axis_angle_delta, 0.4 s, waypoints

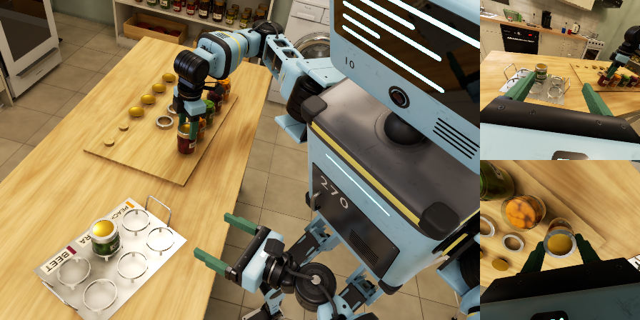R 255 -492 102, 0 0 -100, 0 100 0, 59. L 406 -82 199, 42 -89 -17, -91 -42 0, 92. Base. Camera 648 208 786, -48 -53 -70, -83 54 16

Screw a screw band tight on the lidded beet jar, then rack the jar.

right position: -0.1 0.0 -0.6; rotation: 0.01 0.01 -1.00 50.5; gripper: 4.9
left position: 0.0 0.0 0.0; rotation: 0.23 0.15 -0.96 0.2
base: 0.0 0.0 0.0
